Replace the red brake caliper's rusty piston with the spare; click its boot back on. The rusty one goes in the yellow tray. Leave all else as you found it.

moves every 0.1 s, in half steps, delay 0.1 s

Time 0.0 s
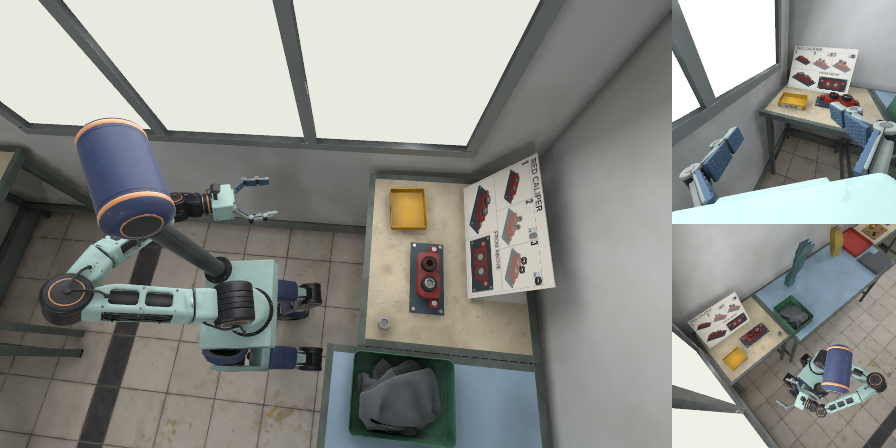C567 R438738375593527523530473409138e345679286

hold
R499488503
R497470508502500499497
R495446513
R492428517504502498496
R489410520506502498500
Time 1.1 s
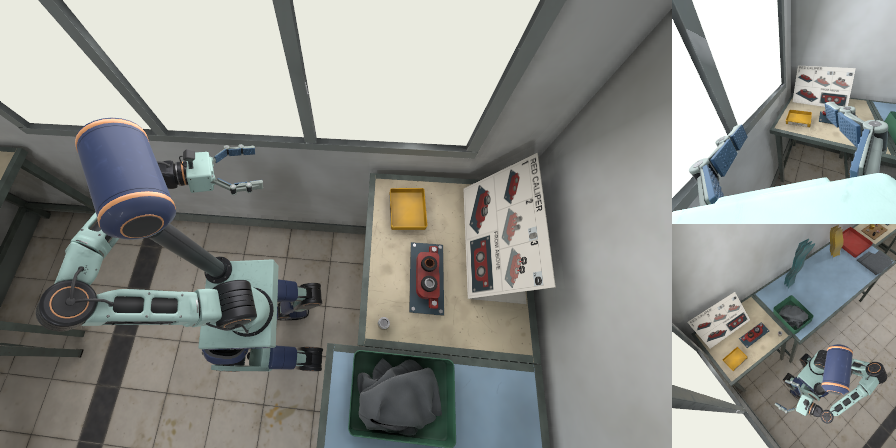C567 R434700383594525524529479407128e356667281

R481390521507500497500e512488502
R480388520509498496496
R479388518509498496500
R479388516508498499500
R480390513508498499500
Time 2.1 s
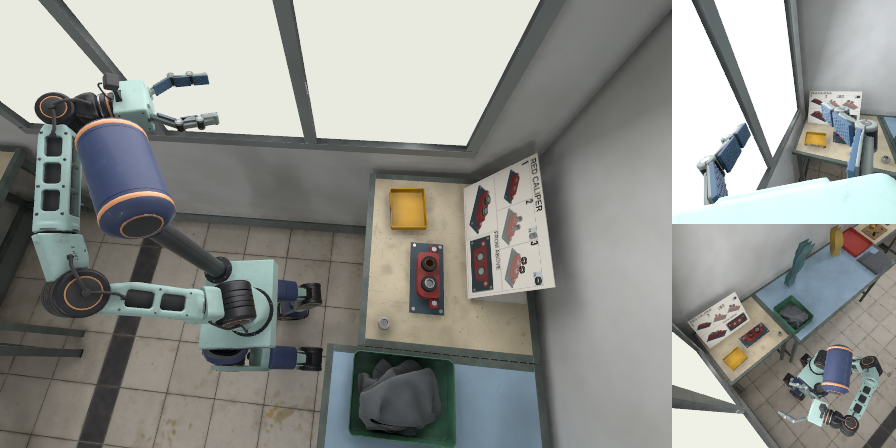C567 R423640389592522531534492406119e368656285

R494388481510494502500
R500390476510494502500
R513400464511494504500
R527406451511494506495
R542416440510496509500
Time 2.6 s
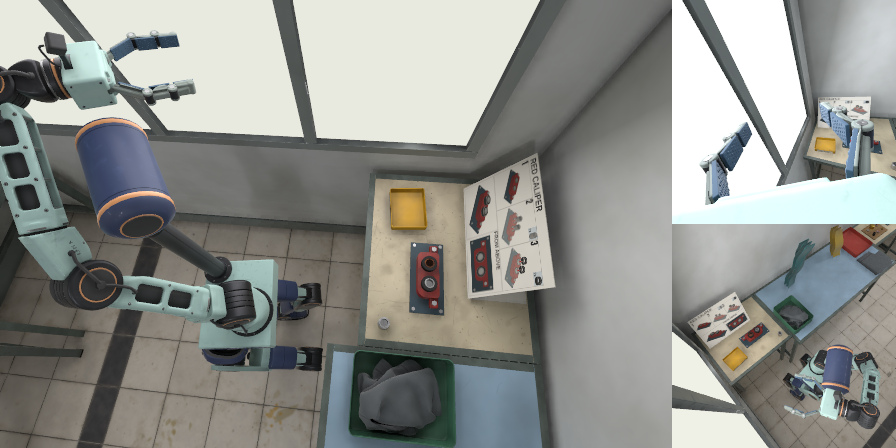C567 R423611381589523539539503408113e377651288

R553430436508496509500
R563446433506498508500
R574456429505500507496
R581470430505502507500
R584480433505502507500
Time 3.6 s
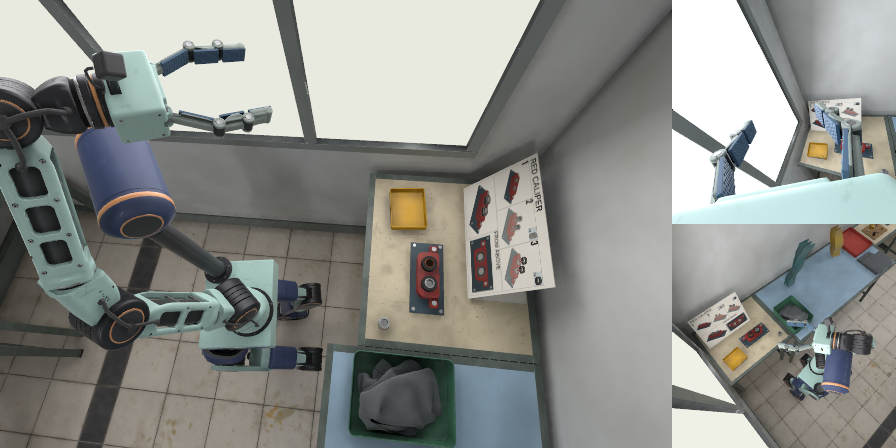C567 R466594347585533541538516409101e396645273

R604516457499510503496
R603520466498510501500
R606526467498510501500
R604528468497510499500
R603532471497510499496
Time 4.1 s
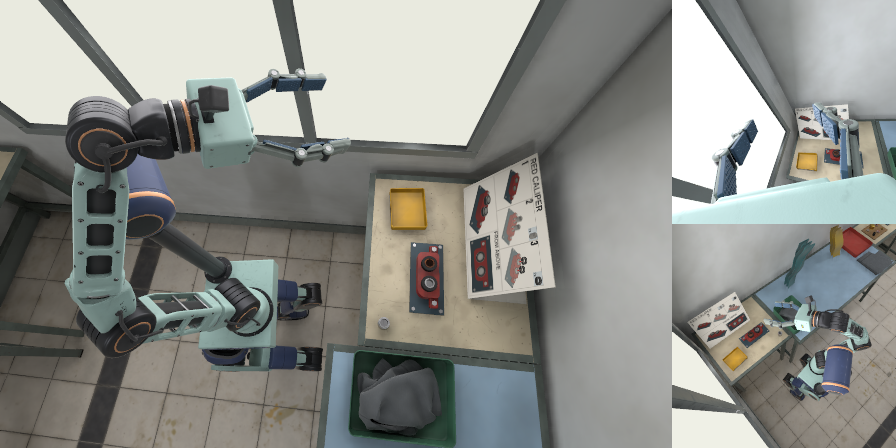C567 R495600336587535534530516406097e400645271

R603536475497510497500
R602538478497510497500
R599540481495510498497
R601546482495510498495
R600550485492510497500
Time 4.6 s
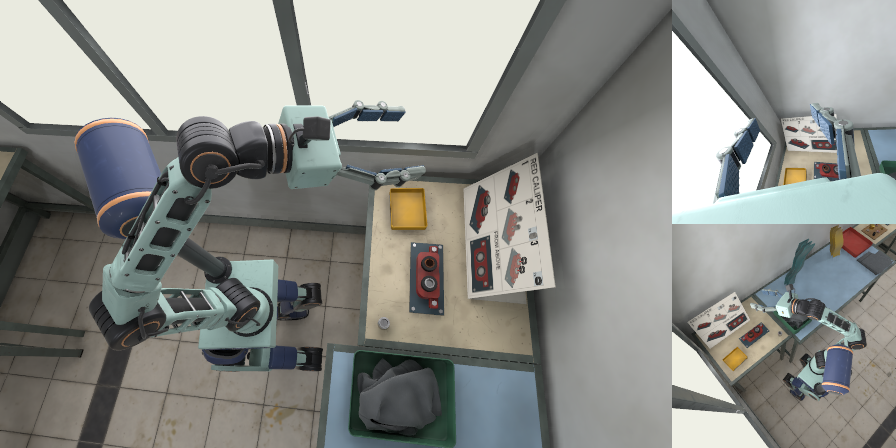C567 R520609330590535525522512403090e405643274

R597552486492508497500
R594556490491506495500
R594564492489506496496
R587568495489506496500
R583574496487504495500
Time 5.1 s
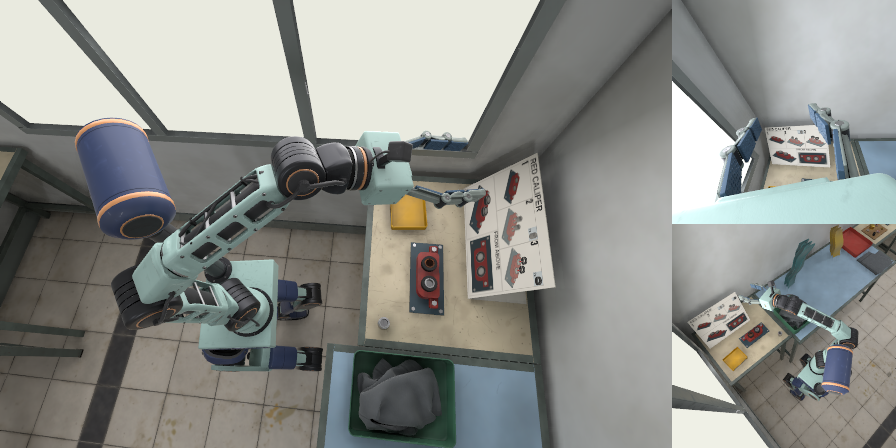C567 R549625327593535515515503401084e413641281

R578580499485500496500
R575588502485500496495
R566592506485498496500
R556594508486496497500
R548598510484494498500
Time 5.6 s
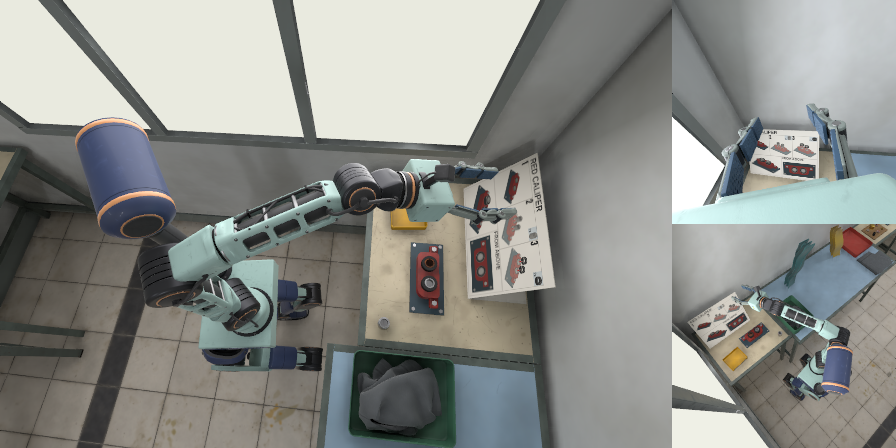C567 R570648327594533511515488402079e422640289

R543606514484492498496
R532608514485490500500
R523606512487488501500
R515612513488486503500
R511612515489486505495
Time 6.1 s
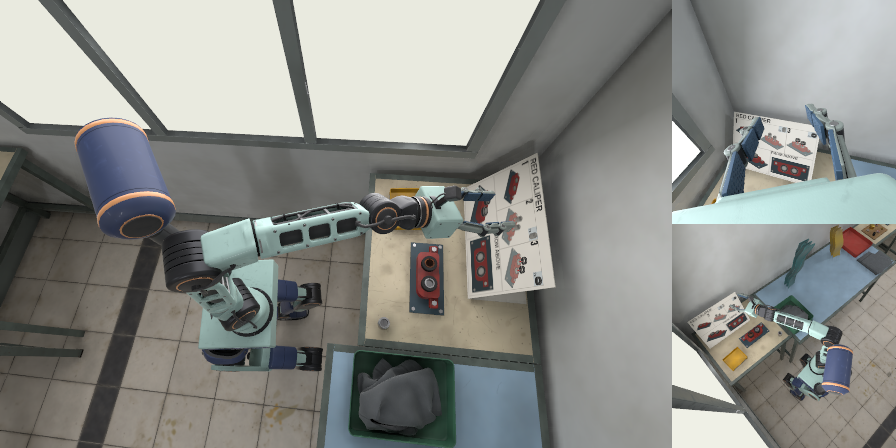C567 R579677330593534514524475406075e430641296

R504610514492484506500
R495612513492482508500
R489616509496482511500
R484616509497480512496
R481612506497478514500
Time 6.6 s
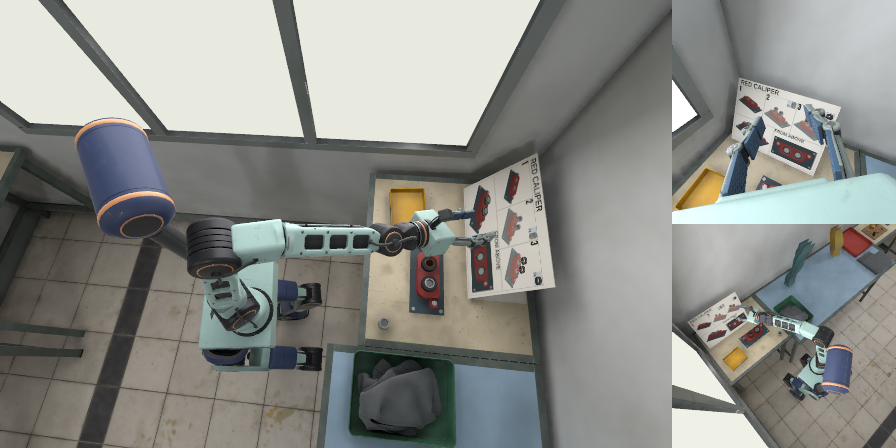C567 R579708334587542526540471413068e438643302

R476612504501478517500
R472612501502478521500
R469612498503476523500
R465610495503476527500
R465606494504478529500
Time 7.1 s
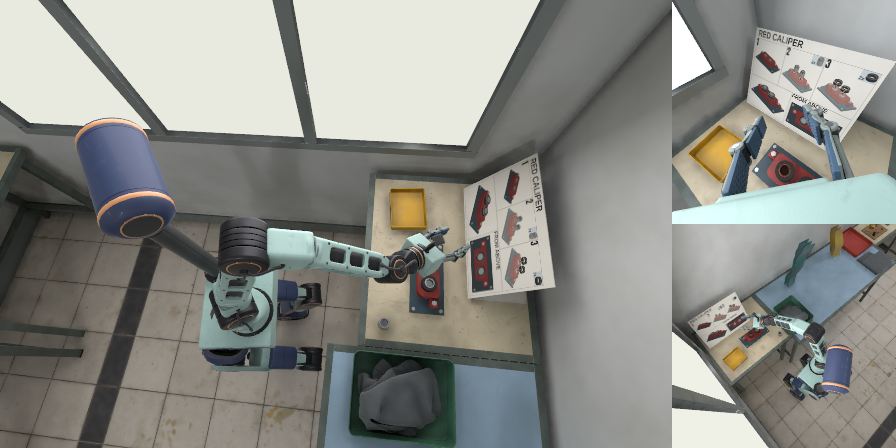C567 R573738334571555544562480424066e451647304

R466598491501480528500e559530511
R465590489499480527500e558532512
R470574491500484524500
R478554490499490518500
R486532493498494512500
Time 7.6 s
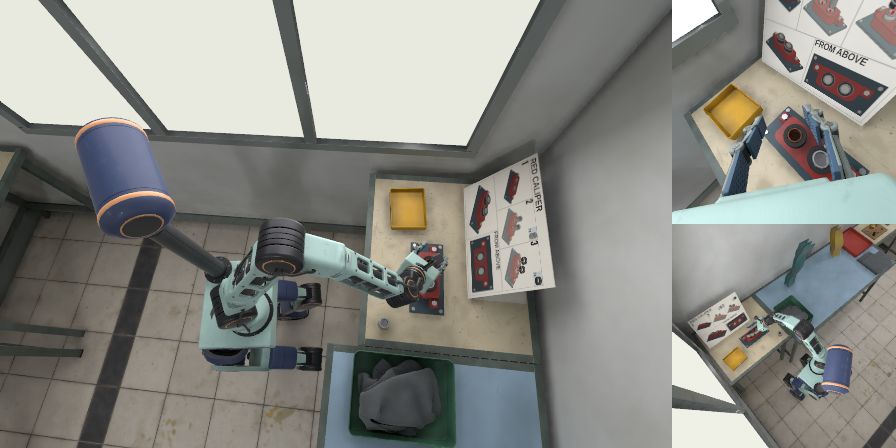C567 R564763332547569554577498436066e466655306

R496514500
R501504502
hold
hold
R501502497
R509510492
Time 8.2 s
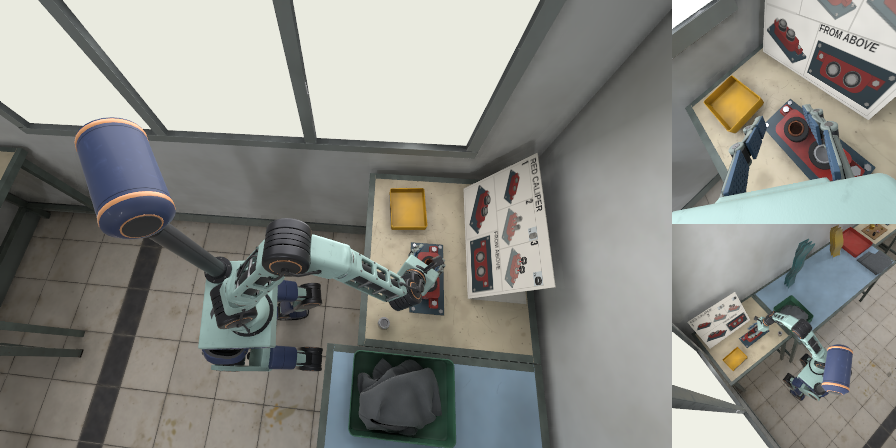C567 R563766331544571555578500438066e469656306

R518520486500498500500
R514540487
R506554493
R500554500
R500546500
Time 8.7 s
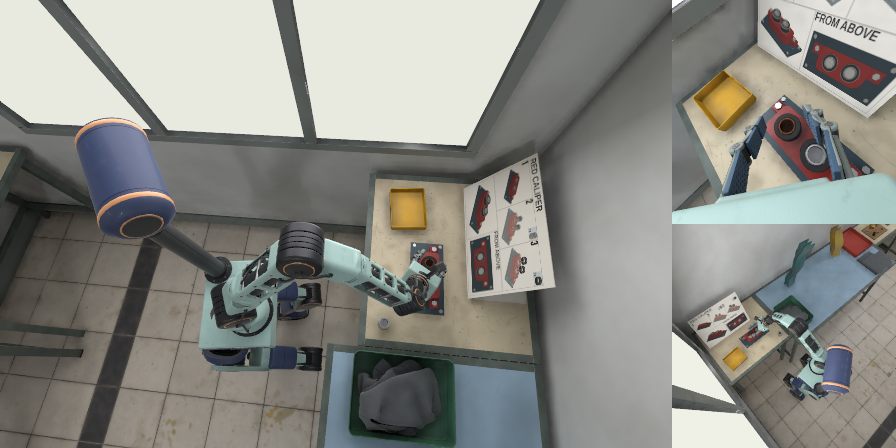C567 R565774329543572555579500439066e476661306

R500526500
R500508500
hold
R500500500500502500473
hold
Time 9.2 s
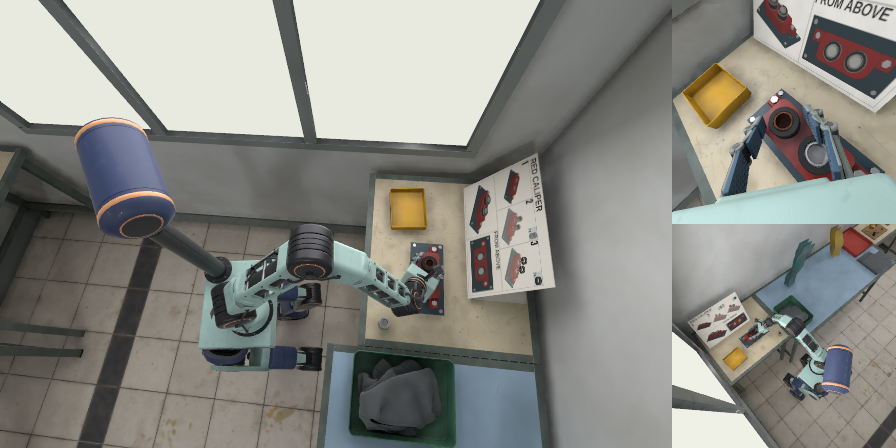C567 R565780329543571555579500439066e479665306

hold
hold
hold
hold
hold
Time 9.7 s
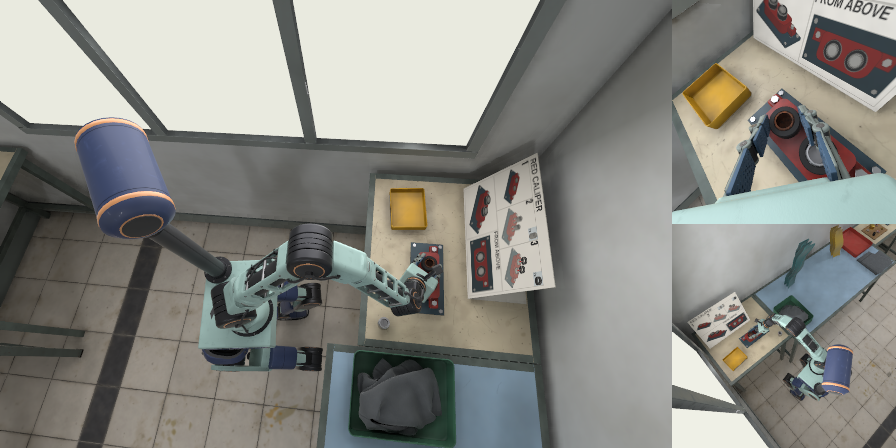C567 R565780329543571555579500438050e479664306

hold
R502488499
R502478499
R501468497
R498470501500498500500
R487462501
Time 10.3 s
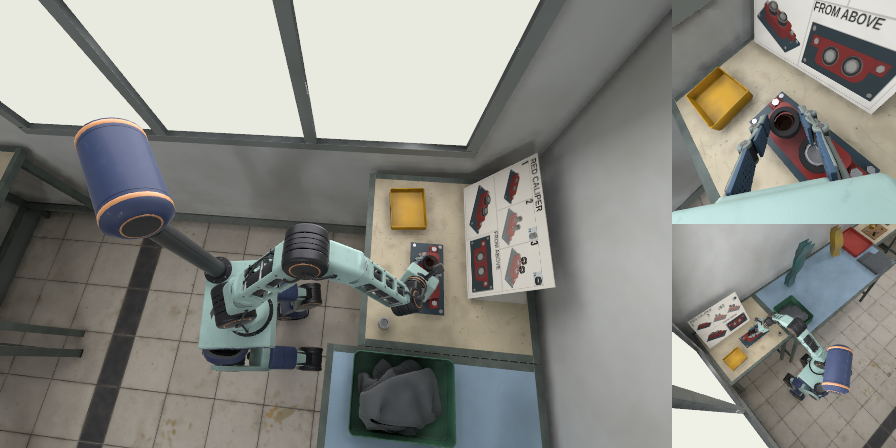C567 R565776329544571555578500438049e477662306

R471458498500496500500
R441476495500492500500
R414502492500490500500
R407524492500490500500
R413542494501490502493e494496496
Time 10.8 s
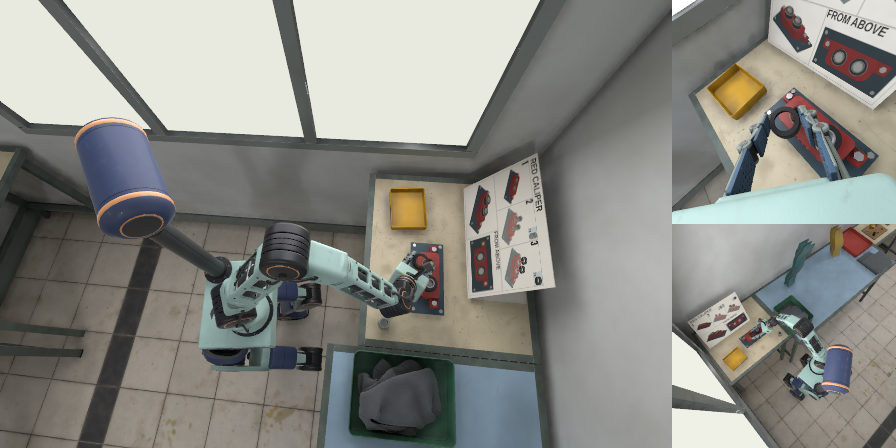C567 R556769328542571556581500441049e467655303

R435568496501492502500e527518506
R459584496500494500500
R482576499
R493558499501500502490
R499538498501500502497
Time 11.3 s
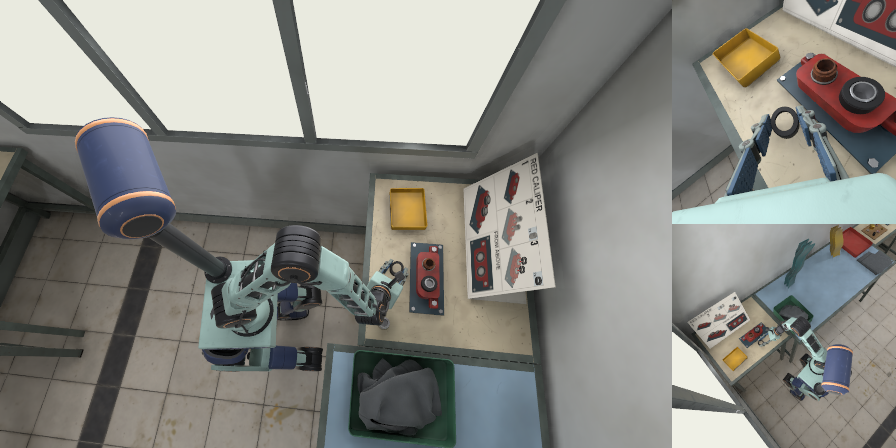C567 R538787327538571559585499447044e474660304

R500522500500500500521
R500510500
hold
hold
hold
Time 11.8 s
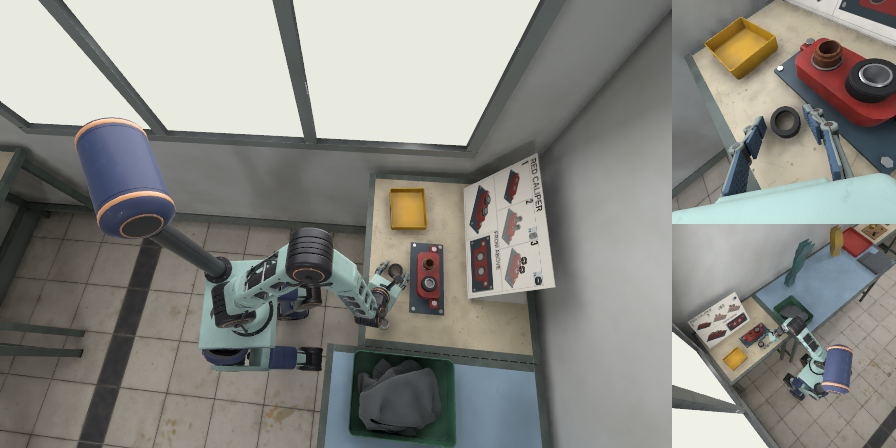C567 R538793327538571560585500447065e479664304

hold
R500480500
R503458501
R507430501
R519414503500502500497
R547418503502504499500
